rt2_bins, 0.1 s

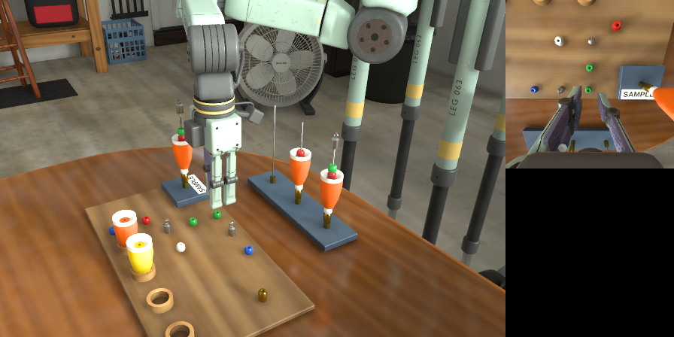R 641 39 822, 0 0 -100, -10 -99 0, 27. Base. Camera 1004 630 1258, -52 -70 -49, -80 59 1

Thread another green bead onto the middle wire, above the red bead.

0 128 128 124 128 128 128 197 128 128 128
